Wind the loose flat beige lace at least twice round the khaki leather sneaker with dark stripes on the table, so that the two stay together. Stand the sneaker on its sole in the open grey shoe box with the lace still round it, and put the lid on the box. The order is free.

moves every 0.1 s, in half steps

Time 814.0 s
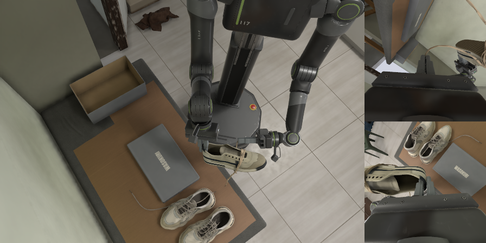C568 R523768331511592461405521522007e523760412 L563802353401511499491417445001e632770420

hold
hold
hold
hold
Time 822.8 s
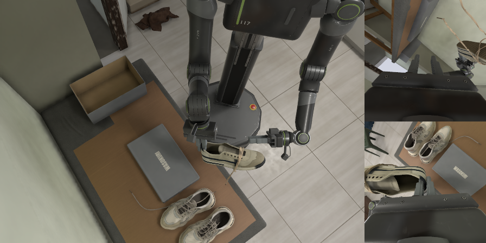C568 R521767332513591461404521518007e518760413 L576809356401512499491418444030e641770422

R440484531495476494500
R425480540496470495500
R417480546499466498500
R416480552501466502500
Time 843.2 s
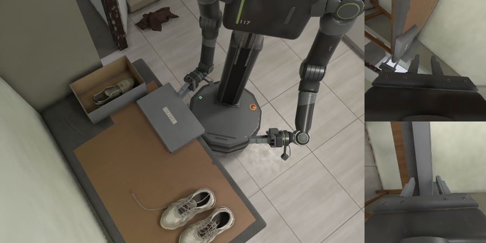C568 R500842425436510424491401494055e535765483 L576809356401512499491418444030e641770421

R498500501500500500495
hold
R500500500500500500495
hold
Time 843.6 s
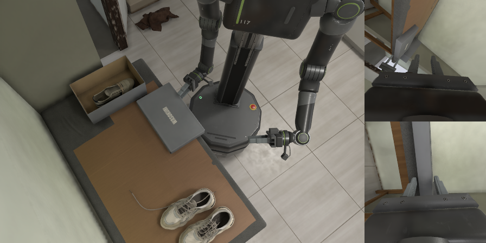C568 R500842424436510424492401494045e535765482 L576809356401512499491418444030e641770421

R501500502500500500495
hold
R500498503500500500495
hold
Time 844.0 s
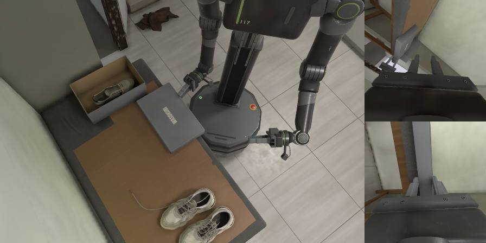C568 R500842424436510424491401494036e535765483 L576809356401512499491418444030e641770421

R500500503500500500495
hold
R500500500500500500495
R500500500500500500504
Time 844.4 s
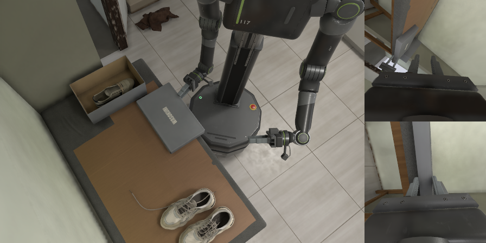C568 R500842424436510424492401494034e535765482 L576809356401512499491418444030e641770421

R500498503
R500494503
R501486502
R501472502
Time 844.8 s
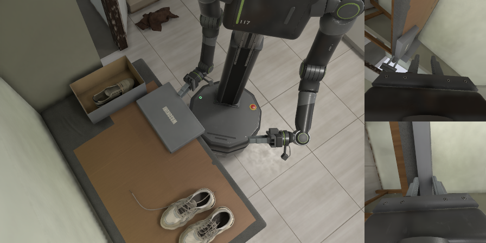C568 R500840424436511424491401493034e536764485 L576809356401512499491418444030e641770421

R500464503
R500466503
R501472502
R500484500
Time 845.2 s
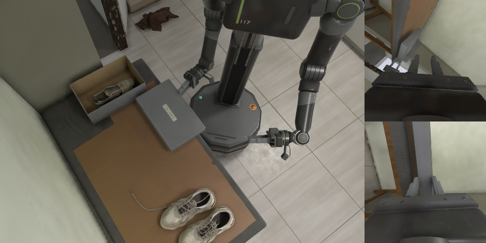C568 R500833424436511424491401493034e541760493 L576809356401512499491418444030e641770421

hold
hold
hold
R495496494497502500500
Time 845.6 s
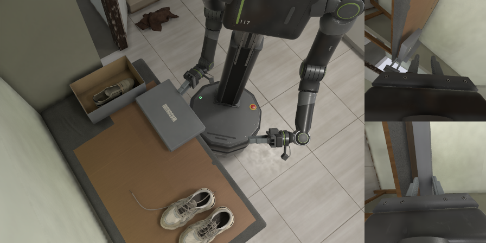C568 R500833424436511424491401493034e541760493 L576809356401512499491418444030e641770421

R488492484496502501500
R480486470494504502500
R471482456494504502500
R463474443492506503500
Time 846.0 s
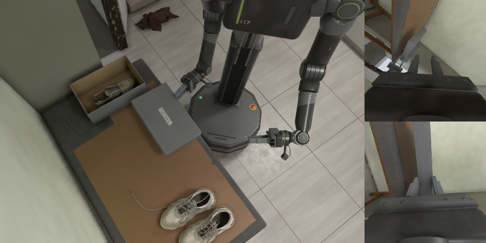C568 R495830416434507425492400498034e539761490 L576809356401512499491418444030e641770421

R456468433491508505500
R451464427491510505500
R451460424491510505500
R452456426489510506500
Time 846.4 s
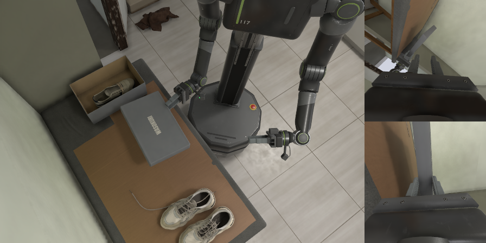C568 R484822399428500430496400505034e535765483 L576809356401512499491418444030e641770421

R452452426491512507500
R452450428492516506500
R452450431492518506500
R450448435493520508500
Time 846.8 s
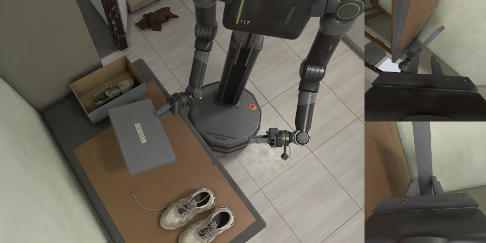C568 R473811383420492440502401511034e530768472 L576809356401512499491418444030e641770421

R448448442495524506500
R446452450496530505500
R447456460498532504500
R449466476500534500500
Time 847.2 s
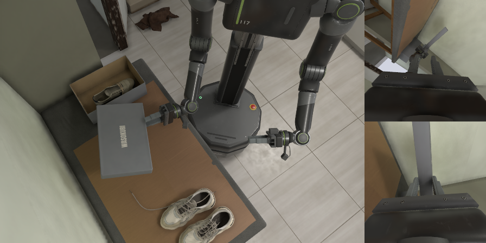C568 R461801372409488460508401511034e524770458 L576809356401512499491418444030e641770421

R451474492503536498500
R456484506505538496500
R461492518504538495500
R465500530504536492500
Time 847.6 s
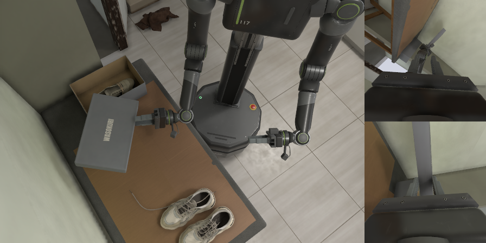C568 R452799374401493487506400506034e518770447 L576809356401512499491418444030e641770421

R468506540504536492500
R474510551504538492500
R478514557504538492500
R482516565502538493500
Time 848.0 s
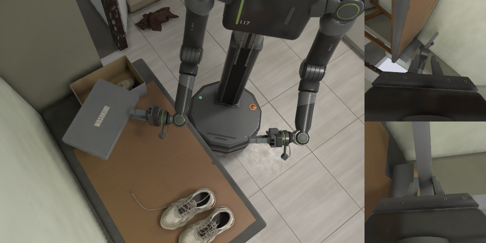C568 R446802385401500516500400501034e513769441 L576809356401512499491418444030e641770421

R485516572501538494500
R489514577499538498500
R494512580497538500500
R495510582498536501500
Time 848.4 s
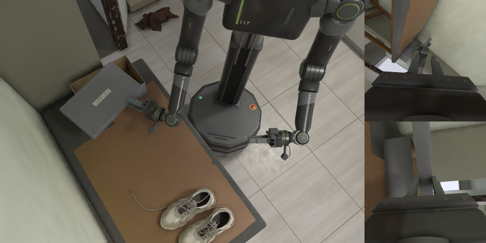C568 R443805402410502544499400502034e508769440 L576809356401512499491418444030e641770421

R498510582498534504500
R501506573498530504500
R501504557498524504500
R502502539498516504500
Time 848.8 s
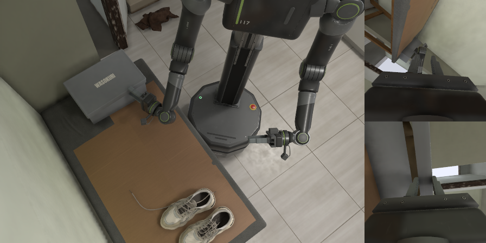C568 R443807416421500561502400503034e504768442 L576809356401512499491418444030e641770421

R502500526500510503500
R503500513
R502498506501502502500
hold
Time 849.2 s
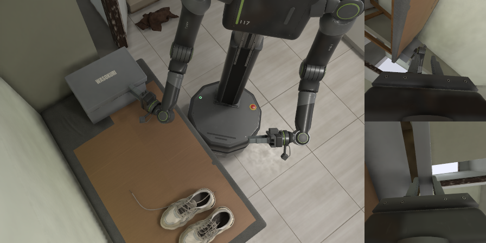C568 R443807419423499564503400503034e503768443 L576809356401512499491418444030e641770421

hold
R500504500
R500512500
R501520502501502502500
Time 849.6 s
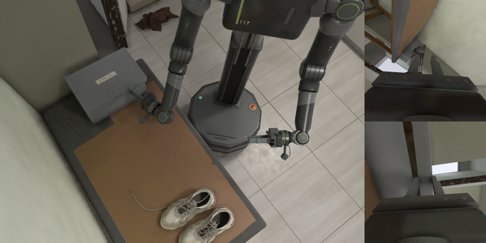C568 R443809419423499564504400503034e503768441 L576809356401512499491418444030e641770421

R503526500501504502500
R499524498
R495516496498502501500
R493506498
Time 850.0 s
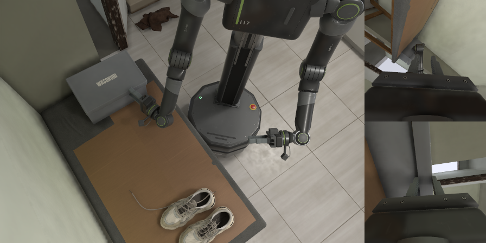C568 R442814418425498566505400502034e501766434 L576809356401512499491418444030e641770421

R490500497
R493498501502500499500
R497498500
R498500501503500498500
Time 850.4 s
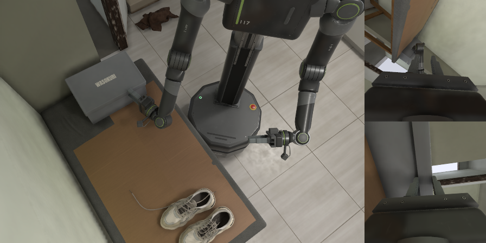C568 R441814417425498566504400501034e500765432 L576809356401512499491417444030e641770421

R498502501502500496500
R498502504502500496500
R498502507503500498500
R497500510502500499500
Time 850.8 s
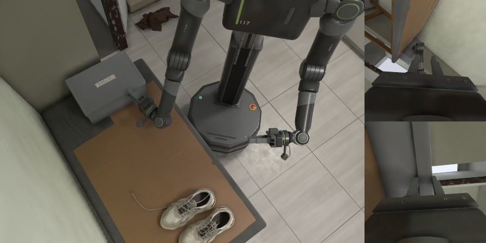C568 R441815418425499566501400499034e500765431 L576809356401512499491418444030e641770421

R497498510
R497498510
R498498507500500500500
R499498506498500497500
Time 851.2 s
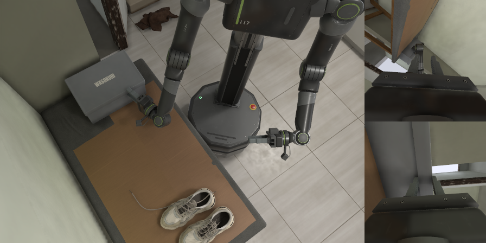C568 R440815419425500566500400500035e499766433 L576809356401512499491418444030e641770421

R501498504495500496500
R501498504492500496500
R501496504492500496500
R500496503495500496500
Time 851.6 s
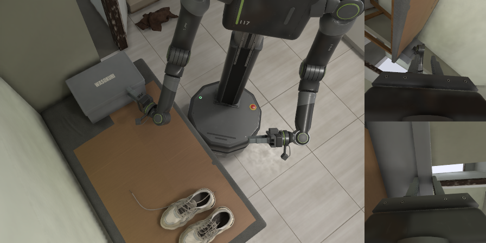C568 R440815419425507566496400506035e500767438 L576809356401512499491418444030e641770421

R500498503496500498500
hold
hold
R501502502
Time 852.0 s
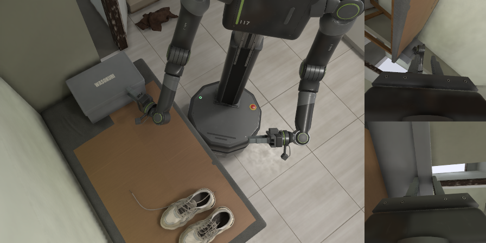C568 R440815419425508566495400507035e500767439 L576809356401512499491418444030e641770421

R501506502
R501510502
R501512502
R501512502
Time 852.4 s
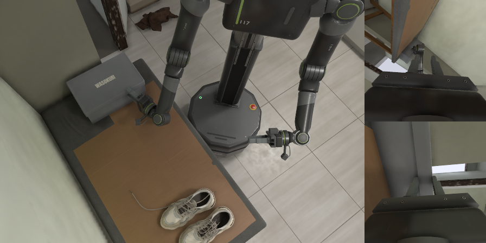C568 R440818419425508566495400507035e499766436 L576809356401512499491418444030e641770421

R504512502
R503510500
R501508502
hold
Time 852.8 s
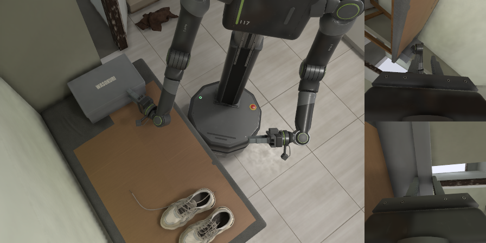C568 R440821419425508566496400507035e499766433 L576809356401512499491418444030e641770421

hold
R501498502499500498500
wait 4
R501498502500500500517
hold
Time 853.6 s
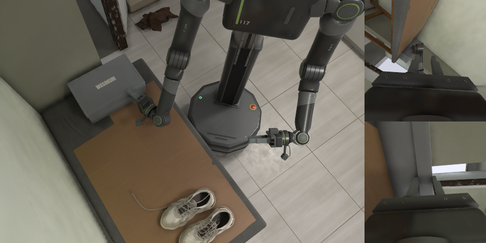C568 R440821419425509566495400507035e499766433 L576809356401512499491418444030e641770421

hold
hold
hold
hold
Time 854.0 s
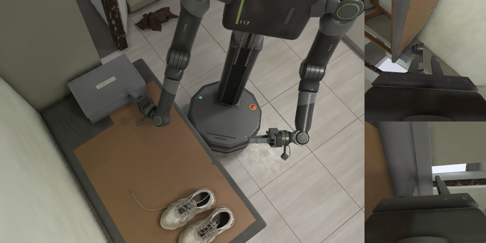C568 R440821419425509566495400507052e499766433 L576809356401512499491418444030e641770421

R502498503500500500506
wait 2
R501498502
R503498500
R506498495
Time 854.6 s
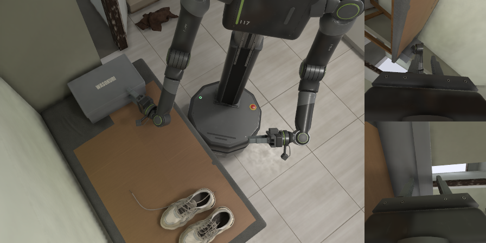C568 R440821419425509566495400507058e499766433 L576809356401512499491418444030e641770421

R514496489
R527490479
R537484469
R543478464
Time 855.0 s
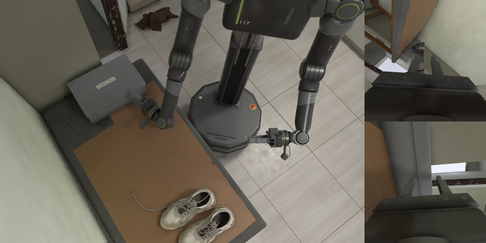C568 R445819415425509566495400507058e502766431 L576809356401512499491418444030e641770421

R543474464
R535476473
R522482483
R511490494
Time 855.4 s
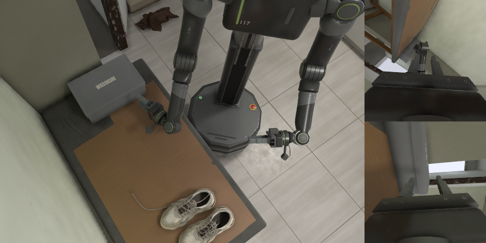C568 R453814408426509566494400507058e507766429 L576809356401512499491418444030e641770421

hold
hold
hold
hold
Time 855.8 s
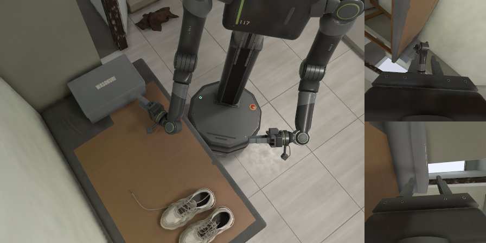C568 R453814408425509566495400507058e507766429 L576809356401512499491418444030e641770421

hold
hold
hold
hold
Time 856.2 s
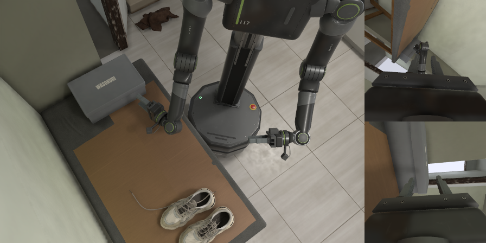C568 R453814408426509566495400507058e507766429 L576809356401512499491418444030e641770421

done
